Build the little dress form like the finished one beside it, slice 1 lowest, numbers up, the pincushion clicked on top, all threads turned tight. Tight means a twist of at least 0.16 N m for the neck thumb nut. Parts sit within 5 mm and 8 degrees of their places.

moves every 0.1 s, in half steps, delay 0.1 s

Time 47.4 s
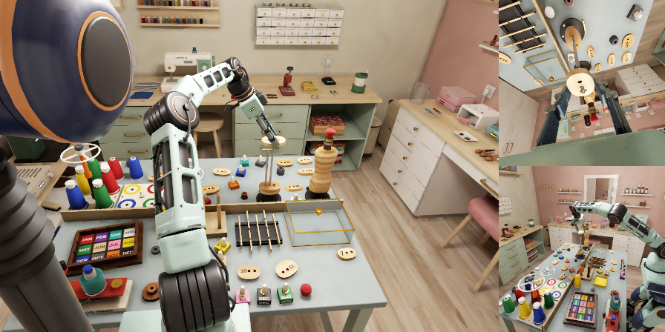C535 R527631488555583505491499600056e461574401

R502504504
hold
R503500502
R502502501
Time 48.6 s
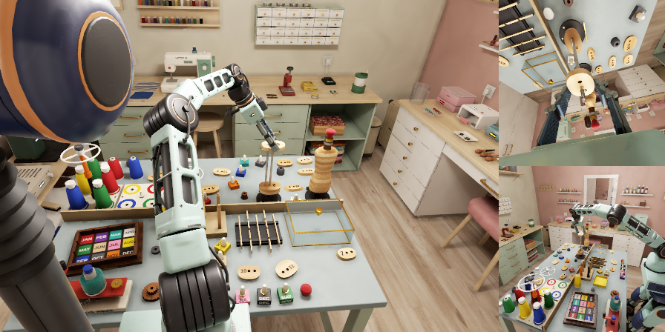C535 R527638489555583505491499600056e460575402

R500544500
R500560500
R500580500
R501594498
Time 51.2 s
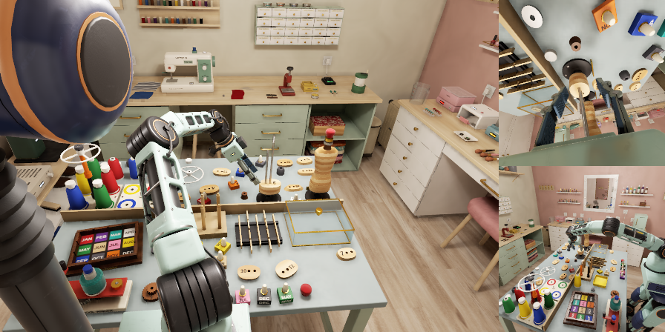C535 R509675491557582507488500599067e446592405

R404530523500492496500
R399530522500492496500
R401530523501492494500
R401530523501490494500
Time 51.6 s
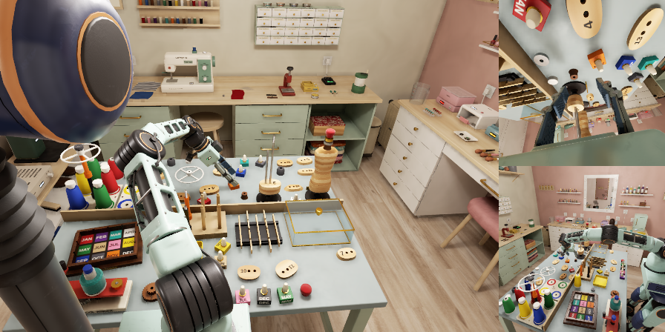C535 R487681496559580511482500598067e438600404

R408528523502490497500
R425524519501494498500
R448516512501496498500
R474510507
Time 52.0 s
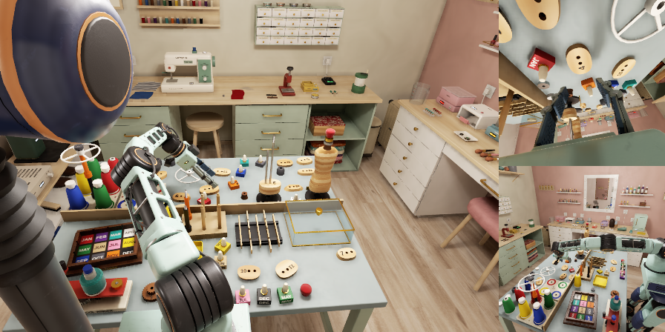C535 R467687500562577515476500597067e434612405

R492502502
hold
hold
R500518500
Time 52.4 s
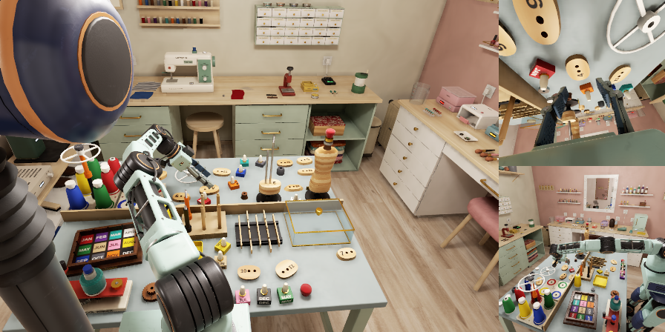C535 R464688501562577516475500597067e435615405

R502536501
R502544501
R500540500
R500532500
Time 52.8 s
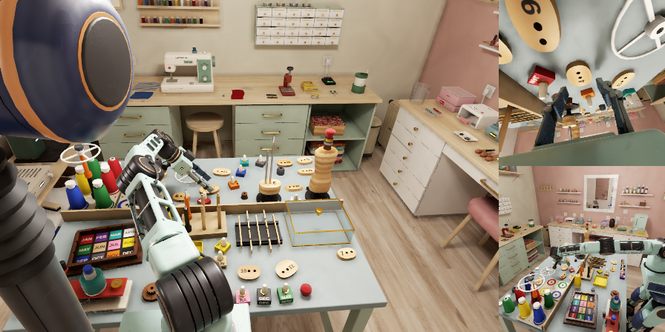C535 R464695501562577516475500597067e435619406

R500520500
R500510500
hold
hold
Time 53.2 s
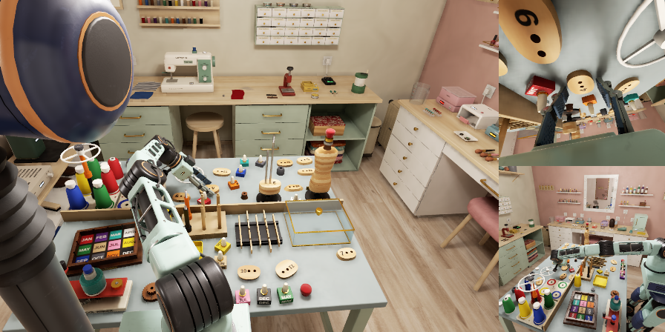C535 R464700501562577516475500597067e436622406

R500500500500500500482
hold
hold
hold
hold
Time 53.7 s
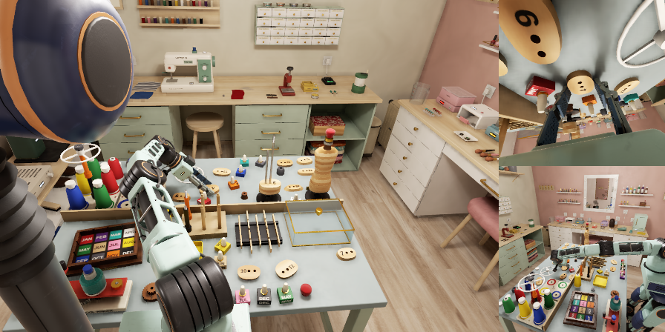C535 R464700501562577516475500597055e436622406

hold
R500496500
R502472501500500500490
R506446499
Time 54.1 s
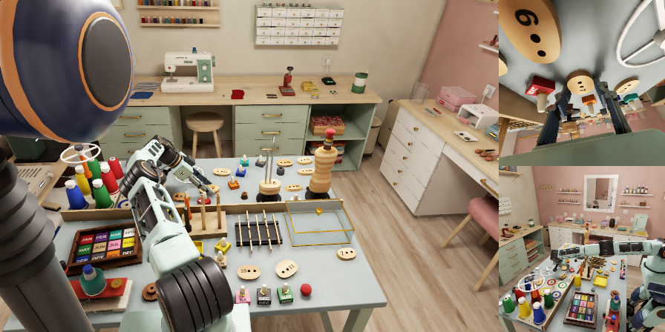C535 R464699501562577516475500597055e436622406

R520424494
R538410493500504500500
R549404490500506500500
R554406489498506499500e506440490
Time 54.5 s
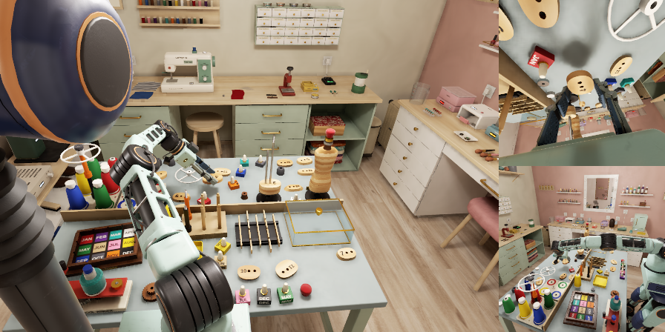C535 R470681500561577516476499597054e434609404

R551408489498506499500
R550408491500506500500
R551408489500506500500
R554406489499506497500
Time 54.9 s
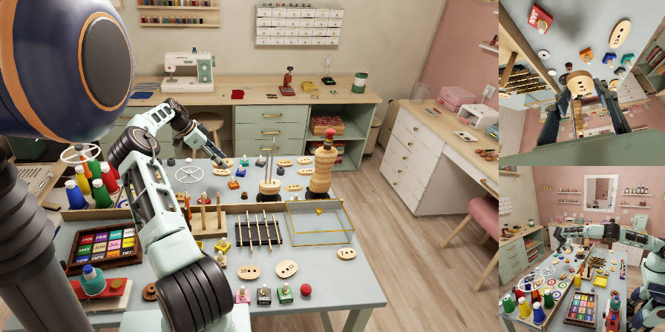C535 R481661498562578513480499598054e437596402

R556406490499506497500
R554410489500506500500
R557412488500506500500
R561412489501506498500
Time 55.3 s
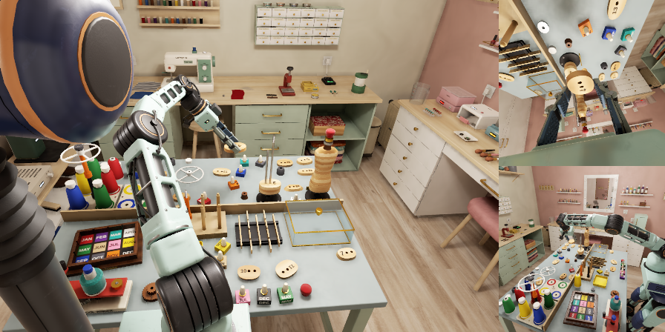C535 R493641495563577510484500599054e442585401

R567416487501506498500
R570424487498504499500
R581438484498506499500
R588454484500506500500
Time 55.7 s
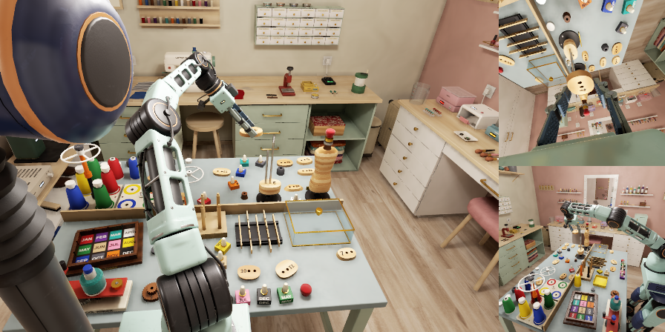C535 R508623492563577507488500599054e451578400

R583474483500504500500
R572492486501504498500
R546512491
R518524497
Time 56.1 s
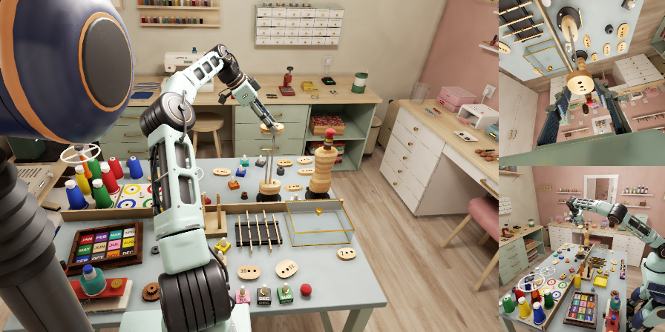C535 R525619489564577505492500600054e459574401

R503518499
hold
hold
hold
R500506500
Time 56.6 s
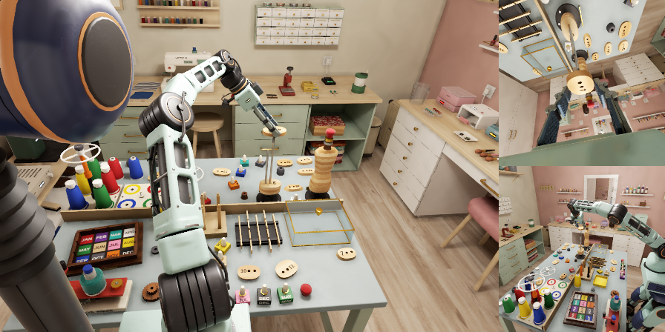C535 R527622489564577506492500600054e458574400

R501512498499500502500
R499516497
R500516500e490506501
R497520501e487508502
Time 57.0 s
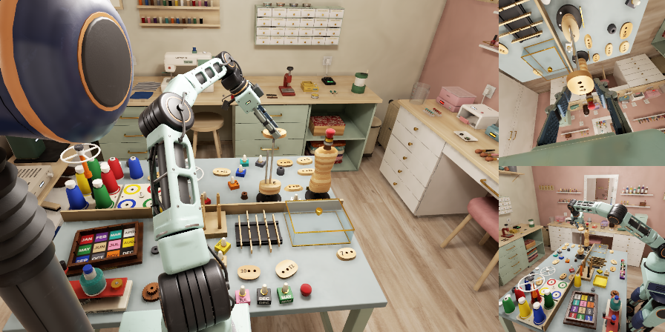C535 R527624488563577505492500600054e458574400

R500524500
R500526500
R498522499
R498518499
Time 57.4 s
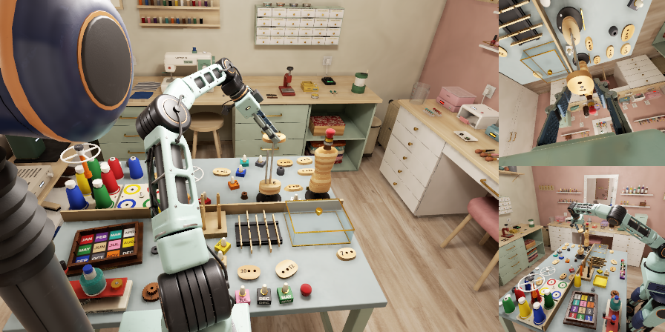C535 R527629489563577505492500600054e456576401

R500512500
hold
R502502501
hold
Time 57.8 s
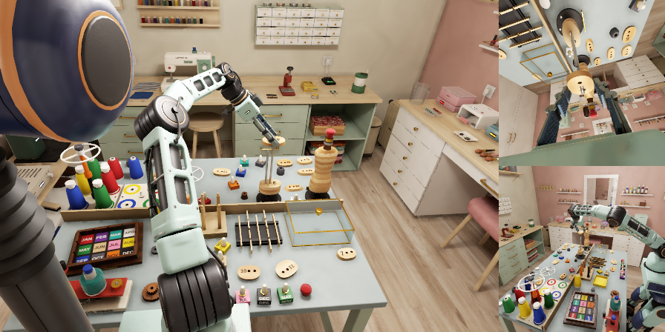C535 R526632488563577505492500600054e455576401

R503502502
hold
R503500502
R502502501
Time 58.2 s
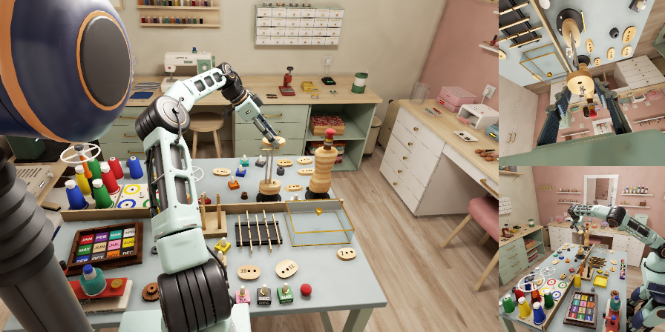C535 R527632489563577505492500600054e456577401

R500504500
hold
hold
hold
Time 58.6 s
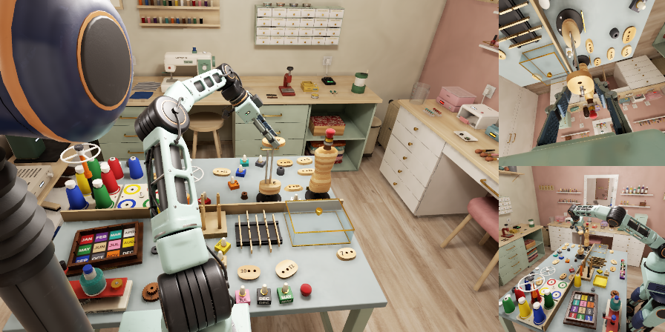C535 R527632489563577505492500600054e455577401

R501520498
R501538498
R500540500
R500532500
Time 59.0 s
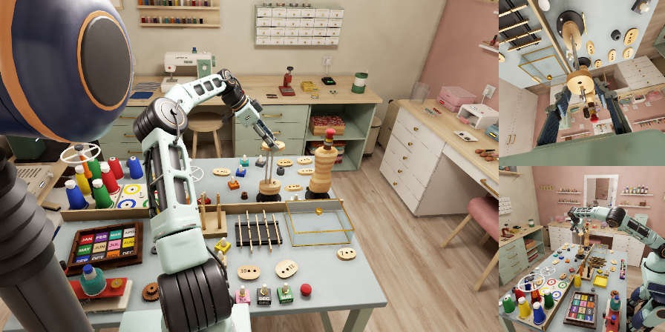C535 R527638488563577505492500600054e455577402

R500538500
R500552500
R500574500
R500592500
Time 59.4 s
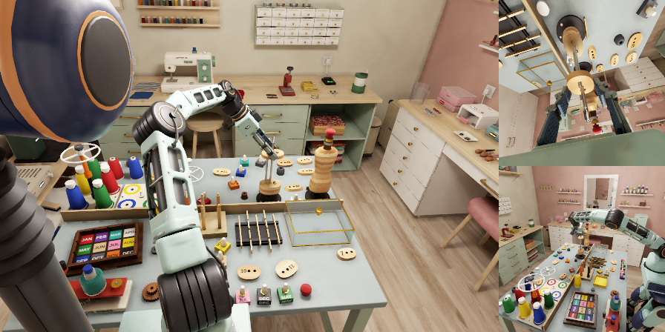C535 R527648488563577505492500600054e453580403

R500598500
R500594500
R500588500
R500572500
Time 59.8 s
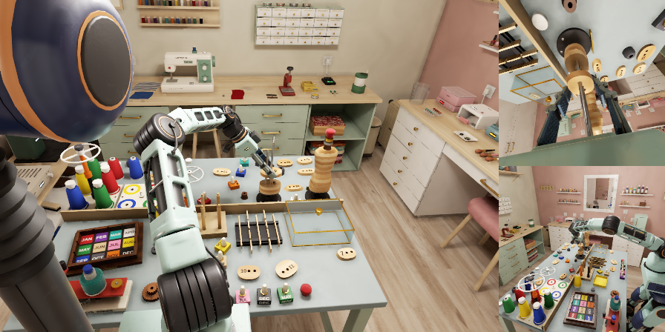C535 R527669489563577505492500600054e451589406

R500550500
R500526500
R500510500
hold
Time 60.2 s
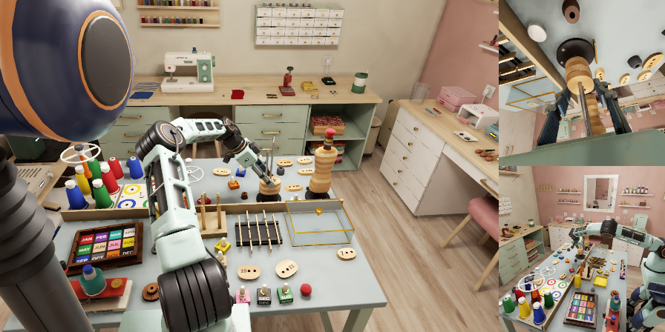C535 R527678489563577505492500600054e451595408

hold
R500502500500500500537
hold
hold
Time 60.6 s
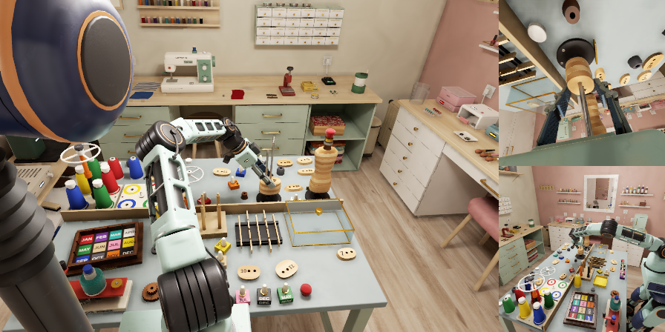C535 R527678489563577505492500600060e451595408

hold
hold
hold
R497496501
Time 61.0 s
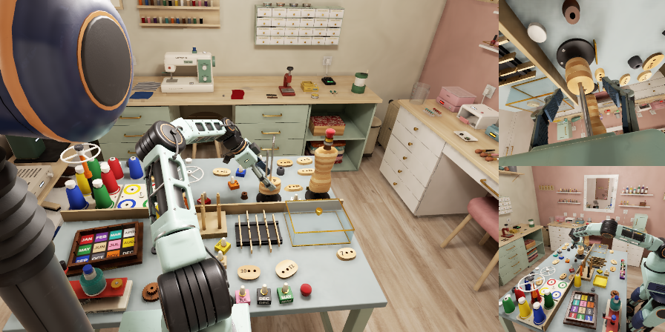C535 R527678489563577505492500600092e451595408

R482478498
R467454496
R469426490499500509500
R481406486498500518500
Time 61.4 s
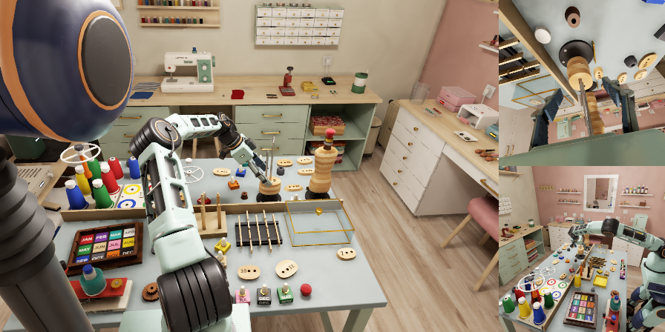C535 R522671488563578506492500600092e448592406

R496396483498498522500
R503394480498498527500
R507396481496500528500e554440477
R509394482496498528500e558450479
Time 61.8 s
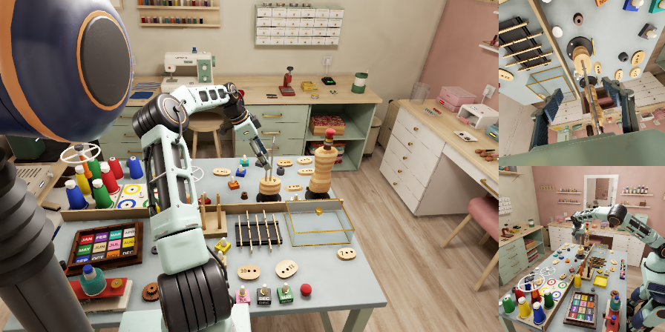C535 R521649484548588505491499600092e455574400

R509392482496498528500
R509394482498500527500
R509394482498500527500
R506402483496498526500
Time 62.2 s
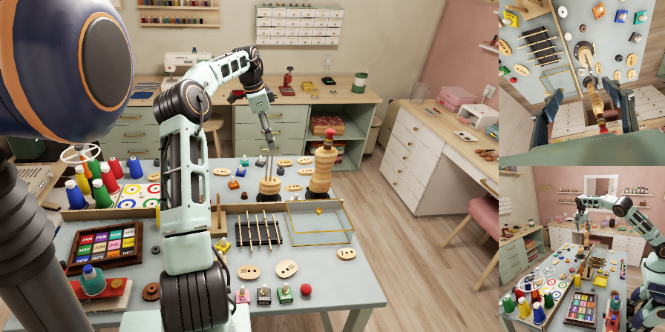C535 R523625480529596504490499599092e469565396

R507420485496498521500
R506444490497500517500
R503472495
hold
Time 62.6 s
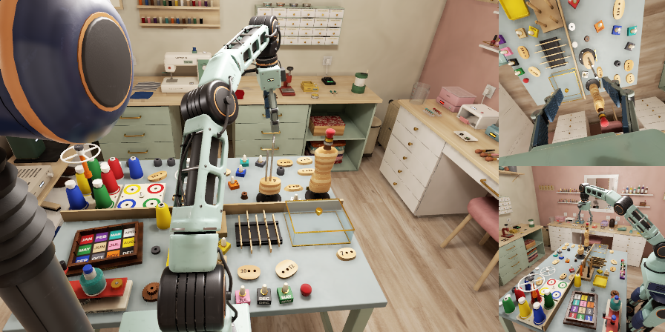C535 R524609477515599502489500599092e482565397

hold
hold
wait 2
B500499500
B499498501
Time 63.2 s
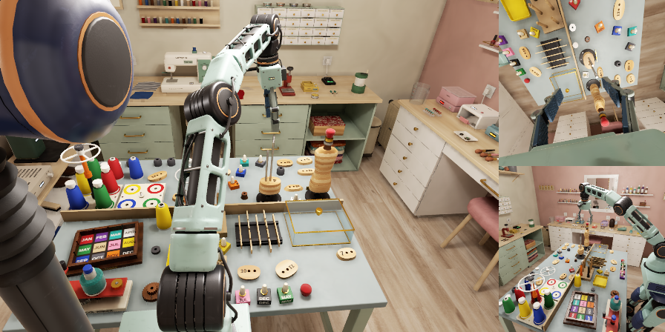C535 R524609477515599502489500599092e484565397

R500500500 B498496502
B497493503
B496491504
B495489505
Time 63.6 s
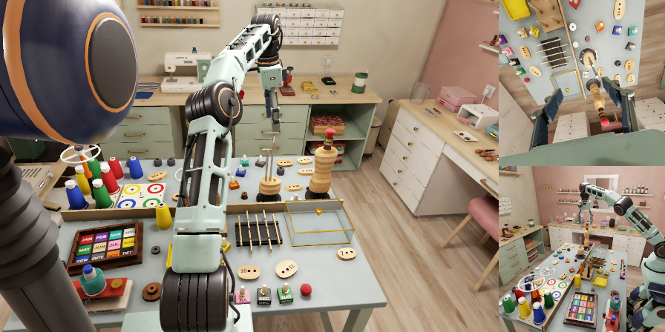C535 R524609477515599502488500599092e485565397

B495487506
B494485508
B493482509
B491480509
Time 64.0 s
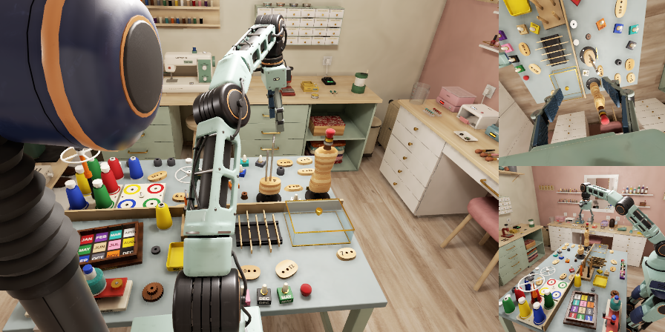C535 R527609476515599502487500599092e489565395

B490478510
B490477511
B490476512
B489474512
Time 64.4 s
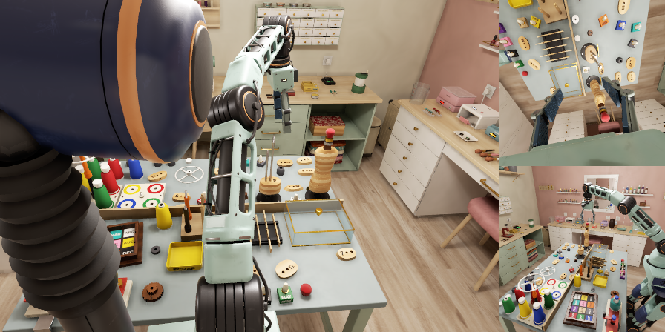C535 R532609474515599502484500599092e497565392

B488472513
B487470514
B487468515
B487467516
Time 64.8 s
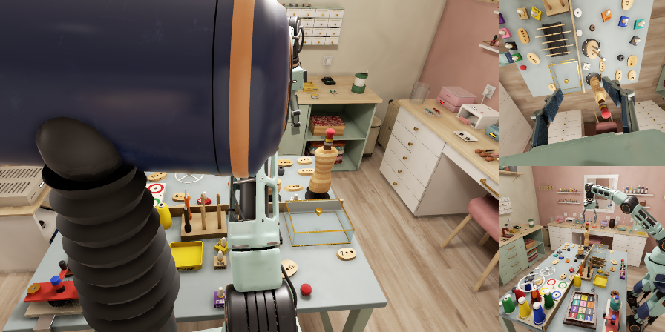C535 R539609472515599503480500598092e507565388

B486466516
B485465517
B485465517
B484462518
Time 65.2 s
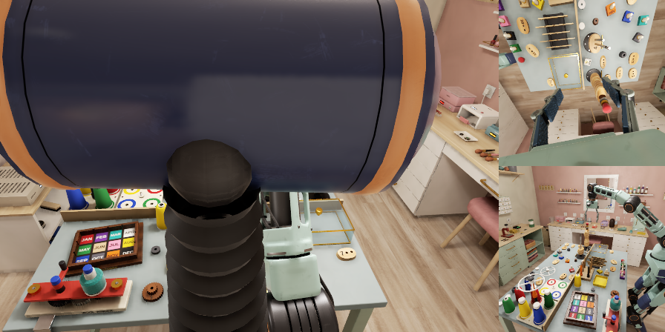C535 R547609470514599504475500597092e518565385

B484462518
B484462518
B484461518
B484460519
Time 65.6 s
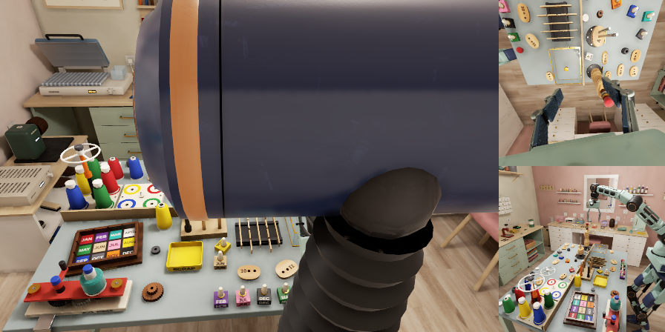C535 R555609468514599505469500595092e532565381

B484460519
B483460519
B483459519
B483459519
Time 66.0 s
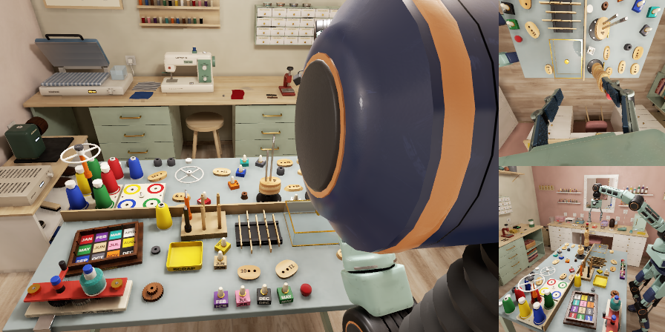C535 R565609466514599505464500593092e547565379

B483460519
B483460519
B484462519
B484462518
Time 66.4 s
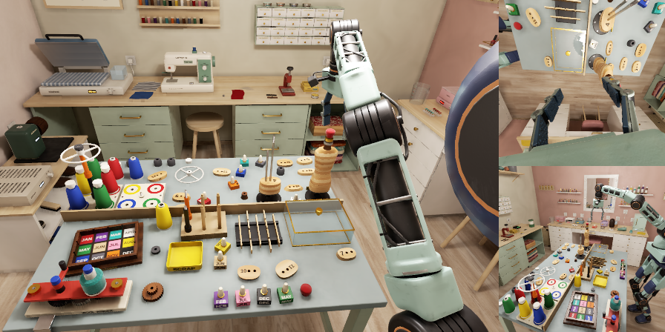C535 R575609465514599506458500591092e562565377

B484461518
B485463518
B485464518
B485464517
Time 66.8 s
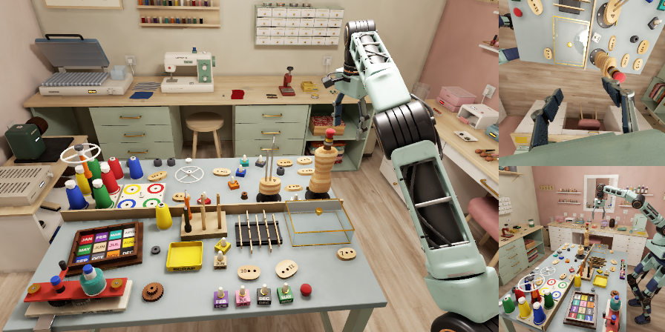C535 R584609465513599507454500589092e575565376

B485465516
B486468515
B487468515
B488470514
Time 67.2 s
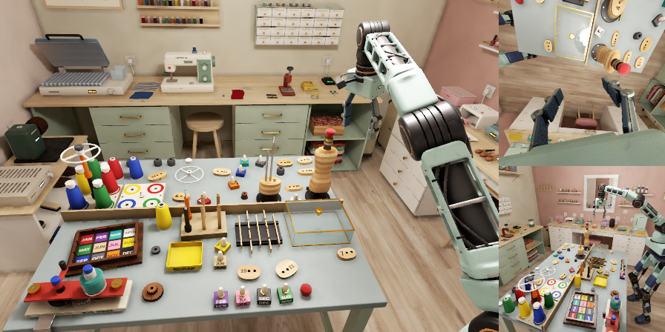C535 R592609465513599508449500586092e588565376

B488472513
B489474513
B490475512
B490476511
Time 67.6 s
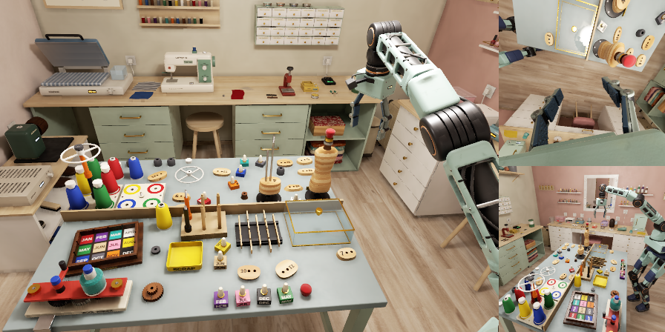C535 R599609466512599508446500584092e599565376

B490478510
B491481509
B493483508
B494485508
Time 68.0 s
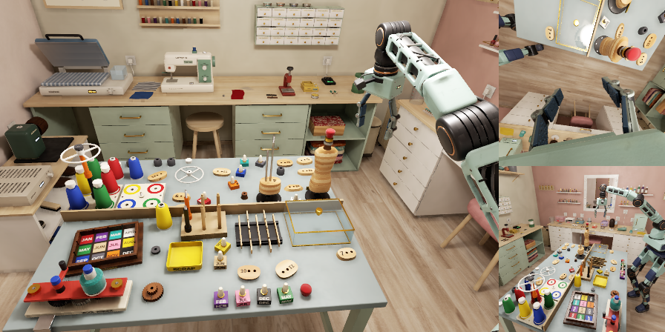C535 R604609466512599508443500582092e607565377

B494486507
B495489505
B496491504
B497493503
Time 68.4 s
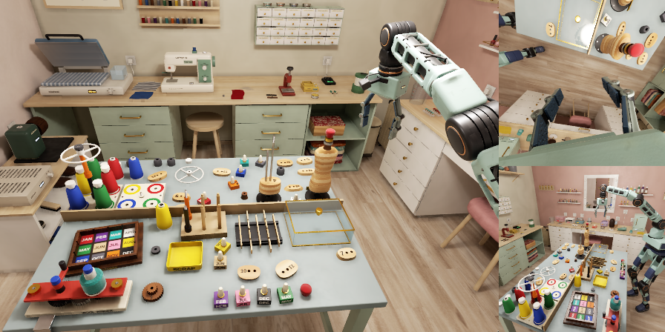C535 R608609466512599509441500581092e612565377

B498495502
hold
B500499502
B500497505
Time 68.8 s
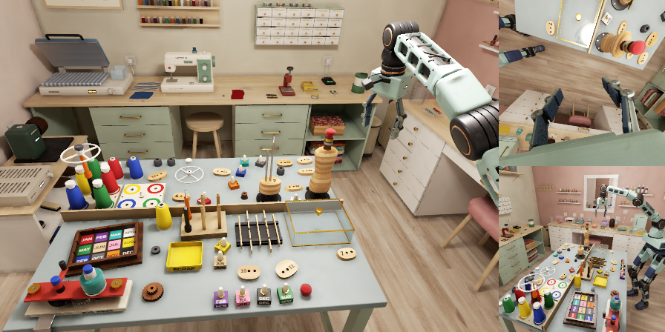C535 R609609467512599509441500581092e614565378

B500493510
B500490515
B500487521
B500483526
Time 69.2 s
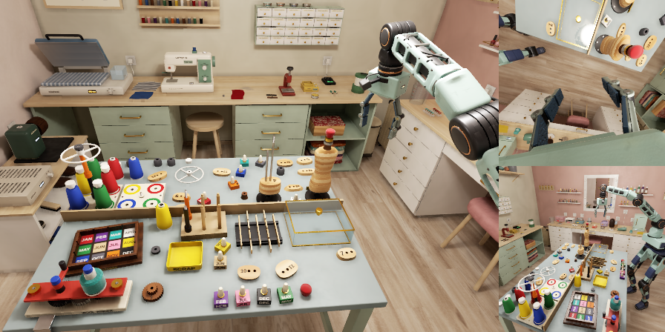C535 R606609467512599509439500579092e614565378

B501480530
R502500501499500502500 B501477534
B501475538
B501473541
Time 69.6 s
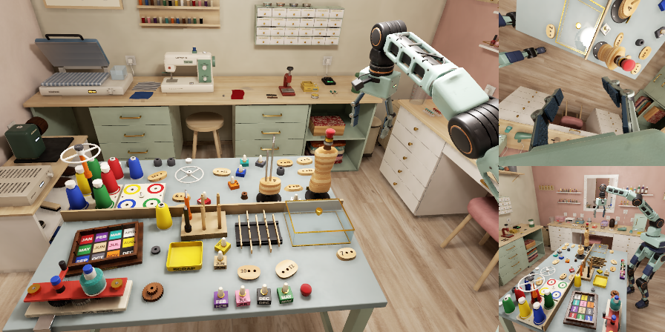C535 R599609468511599510432500573092e615565380

B501470546
B501468549
B502466552
B502464554
